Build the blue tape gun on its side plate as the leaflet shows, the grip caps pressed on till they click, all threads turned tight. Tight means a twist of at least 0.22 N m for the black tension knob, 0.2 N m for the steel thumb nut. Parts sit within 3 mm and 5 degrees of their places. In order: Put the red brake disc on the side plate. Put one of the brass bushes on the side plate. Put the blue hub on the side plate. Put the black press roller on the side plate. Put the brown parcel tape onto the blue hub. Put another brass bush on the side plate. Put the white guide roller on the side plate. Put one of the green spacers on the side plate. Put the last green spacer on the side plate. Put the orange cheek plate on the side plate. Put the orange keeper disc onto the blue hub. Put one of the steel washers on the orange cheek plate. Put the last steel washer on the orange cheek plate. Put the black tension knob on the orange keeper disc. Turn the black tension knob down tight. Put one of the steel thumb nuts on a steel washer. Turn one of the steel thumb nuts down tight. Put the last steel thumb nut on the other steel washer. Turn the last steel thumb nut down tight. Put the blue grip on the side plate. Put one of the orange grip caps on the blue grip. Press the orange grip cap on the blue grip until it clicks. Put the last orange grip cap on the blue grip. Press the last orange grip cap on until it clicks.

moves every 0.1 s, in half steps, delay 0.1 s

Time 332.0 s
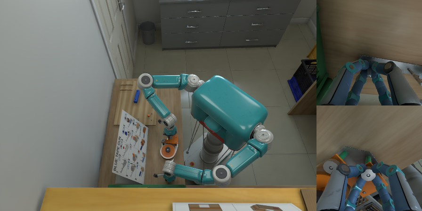C556 R503850419500600500600500501017t500484623i514500623m500514623r483500622e465766473 L500863349500600500421500562001t500508623i508500623m500494623r494500623e569794331

R501496502500610500500e502500499 Li484495490m497512493r512497493
R501496502501610502500 Li484495490m497512493r512497493
R501496502501608502500 Li484495491m497512493r512497493
R501496502500608500500 Li484495491m497512493r512497493
R501496502500610500500e499502503 Li485495491m497512493r512497493
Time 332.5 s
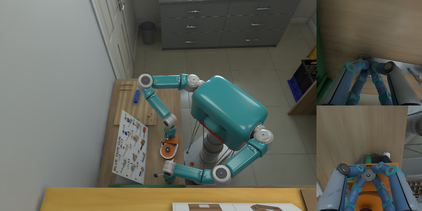C556 R503850419500600500554500416017t500484623i514500623m500514623r483500622e464767473 L500863349500600500421500562001t500508623i508500623m500494623r494500623e569794332

R501496502500610500500 Li484495490m497512493r512497493
R501496502500608500500 Li484495490m497512493r512497493
R501494502502592499500e502496499 Li485495491m497512493r512497493
R502496504502574499500 Li485495491m497512493r512497493
R504496503501564502500 Li485495491m497512493r512497493
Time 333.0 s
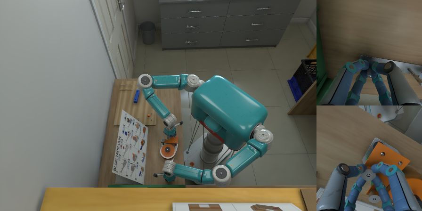C556 R502850419501600500461500408017t500484623i514500623m500514623r484500622e464768474 L500863349500600500421500562001t500508623i508500623m500494623r494500623e569794332

R504494503501560502500 Lt500487493i483495489m497513492r514497492
R504494503500558500500 Lt500486491i481495487m497515490r515497490
R502496504500558500500 Lt499485490i479495486m497517489r517497489
R502496504500558500500 Li480495486m497517489r517497489
R501494502500560500500 Li480495486m497516489r517497489
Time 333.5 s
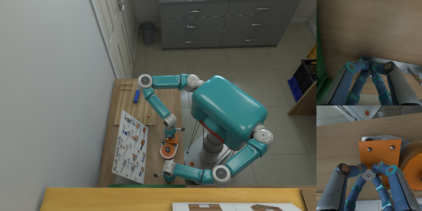C556 R502850419500600500418500443017t500484623i514500623m500514623r484500622e464768474 L500863349500600500421500562000t500508623i508500623m500494623r494500623e569794331

R502496504501560502500e501496497 Li480495486m497516489r517497489
R502496504501560502500 Li480495486m497516489r517497489
R504494503500560500500 Li480495486m497516489r517497489
R502494504500558500500 Li480495487m497516490r517497489
R501496502502546499500 Li480495487m497516490r517497489
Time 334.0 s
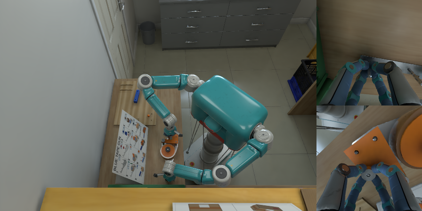C556 R503850419500600499400500495017t500484623i514500623m500514623r484500622e464768474 L500863349500600500421500562000t500508623i508500623m500495622r494500623e569794332

R501496502500530500500 Li480495487m497516490r517497489
R501494502500522500500 Li480495486m497516489r517497489
R502494504500520500500 Li480495486m497516489r517497489
R503496501501520502500 Li480495486m497516489r517497489
R503496501501522502500 Li480495487m497516490r517497489
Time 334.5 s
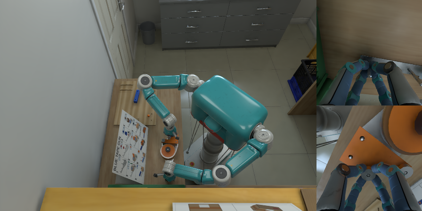C556 R502850419501600500403501524017t500484623i514500623m500514623r484500622e464769474 L500863349500600500421500562000t500508623i508500623m500495622r494500623e569794332

R501494502500522500500t500532475m499459459r541499461 Li480495487m497516490r517497489
R501494502500520500500e502494499 Lt499484490i480495487m497516490r517496489
R501496502500520500500i460499460m499459459r541499461 Li480495487m497516490r517496489
R501496502500520500500i460499460m499459459r541499461 Li480495487m496516490r517496489
R503496501500496500500i460499460m499459459r541499461 Li480495487m496516490r517496489
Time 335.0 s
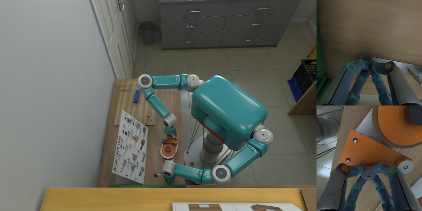C556 R503850419500600500410501543017t500484623i514500623m500514623r484500622e464769474 L500863349500600500421500562000t500508623i508500623m500494623r494500623e569794332

Ri460499460m499459459r541499461 Li480495487m496516490r517496489
Ri460499460m499459459r541499461 Li480495486m496516489r517496489
Ri460499460m499459459r541499461 Lt499485490i480495486m496516489r517496489
Ri460499460m498459459r541499461 L501496502t499485490i480495486m496516489r517496489
R501496502500502500500i460499460m498459459r541499461 Lt500488493i484495490m497512492r512497492
R501496502500514500500i460499460m498459459r541499461 Lt500489494i485495491m497511493r512497493
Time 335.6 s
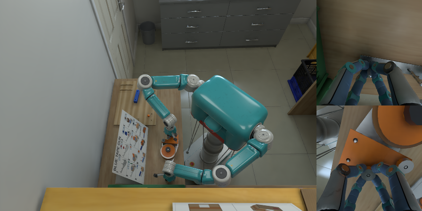C556 R503850419500600500408501540017t500484623i514500622m500514623r484500622e464769474 L500863349500600500421500562000t500508623i508500623m500494622r494500623e569794332

R501496502500526500500t499532475i460499460m498459459r541499461 Li485495491m497512493r512497493
R501496502501520502500t499532475i460499460m498459459r541499461 Li485495491m497512493r512497493
Rt499532475i460499460m498459459r541499461 Li485495491m497512493r512497493
R501496502500502500500t499532475i460499460m498459459r541499461 Li485495491m497512493r512497493
Ri460499460m498459459r541499462 Li485495491m497512493r512497493
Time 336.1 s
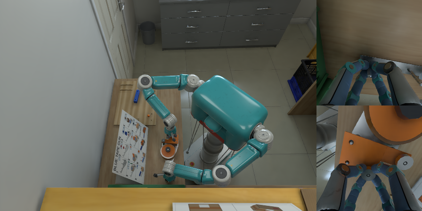C556 R503850419500600500414500551017t500484623i514500623m500514623r483500622e464769474 L500863349500600500421500562001t500508623i508500623m500494622r494500623e568794332

Rt499526483i466499472m498465472r535499474 Lt500492495i488497493m498509495r509498495
Rt500510496i486500493m499486493r514500494 Lt500497498i496499498m499503498r503499498
R501496502500500500500t500499500i501500500m500501500r499500500 L503496501500498500500t500501500i501500500m500499500r499500500
Rt500498500i502500500m500502500r498500500 Lt500502500i502500500m500498500r498500500
R501494502500502500500t500497499i502500499m500503499r497500499 L501494502500502500500t500503500i503500500m500497500r497500500
R501478502t500497499i503500499m500503499r497500499 L501476502t500504500i504500500m500496500r496500500
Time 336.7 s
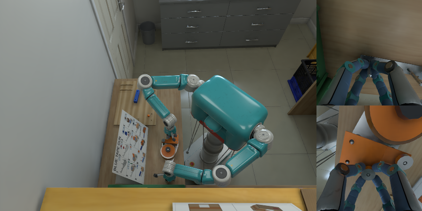C556 R503850419501600500414501550022t500481624i517500623m500517623r481500623e464769474 L500863349500600500421500561005t500511623i510500624m500492623r492500623e569793332

R503458501t500494500i508500500m500508500r494500500 L501452502t500511500i511500500m500487500r487500500
R503452501t500496500m500507500r496500500 L501426502t500515500i515500500m500483500r483500500
R501456502i505500501m500505501r497500501 L503410501t500512500
R501474502i502500500 L501398502m500490501
L503390501
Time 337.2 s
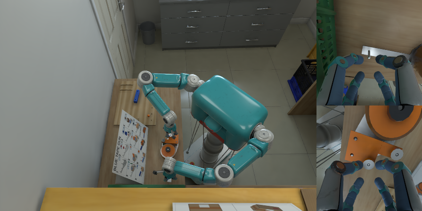C556 R503840419500600500414501551035t500476623i524500623m500524623r476500623e465764476 L500847349500600500421500562036t500526623i524500623m500477623r477500623e569785330

L504384500
L512388496m500499500r499500500
L528394490r499500500
L546400480
L566416470
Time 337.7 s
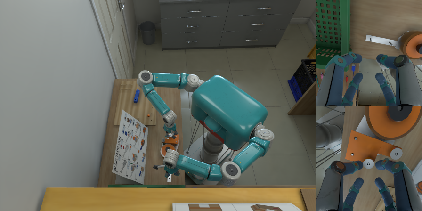C556 R503840419501600500414501551035t500476623i524500623m500524623r475500623e465764477 L504817347500600500421500562040t500527623i527500623m500473623r474500623e572770327

L580432463
L590450457
L597462456
L600472454
L602478453
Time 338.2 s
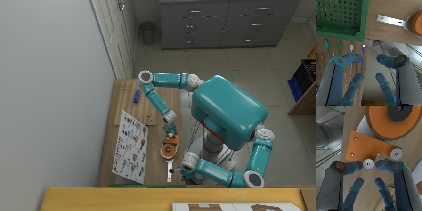C556 R503840419501600500414501551035t500476623i524500623m500524623r475500623e465764477 L527803336500600500421500562040t500527623i527500623m500473623r473500623e592761313

L602482453
L600484454
R501496502 L602486453
L602486453
L597486456
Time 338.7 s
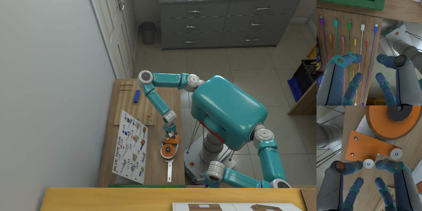C556 R503840419501600500414501551035t500476623i524500623m500524623r475500623e465764477 L554799323500600500421500562040t500527623i527500623m500473623r473500623e620760304

L590486460
L578486464
L566488470e571494510
L551490478e556492511
L539492484
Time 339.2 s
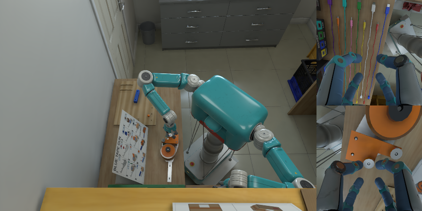C556 R503840419501600500414501551035t500476623i524500623m500524623r475500623e465763477 L575796313500600500421500562040t500527623i527500623m500473623r473500623e644759304

L520496492
hold
hold
hold
R490498519500496500500t500495500i505500500m500504500r496500500
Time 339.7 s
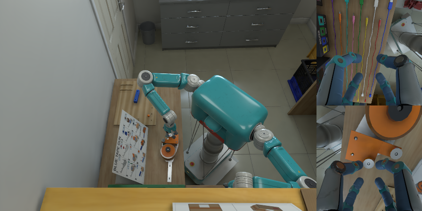C556 R503840419501600500414501551035t500476623i524500623m500524623r475500623e465763477 L579796311501600500421500562040t500527623i527500623m500473623r473500623e649759305

R475500538500488500500t500487500i513500500m500513500r487500500
R463502558498482501500t500487500i513500500
R456502571498478501500e509498595
R448504582500472500500e519492610
R443504589500470500500
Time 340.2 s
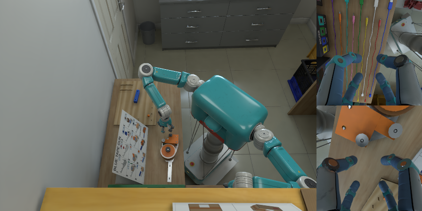C556 R493841432500600499407500538060t500463623i537500623m500536624r464500623e465763493 L579796311501600500421500562040t500527623i527500623m500473623r473500623e649759305

R439504591500470500500
R440506592500470500500
R441506590500470500500
R439504591500468500500
R439504591500468500500
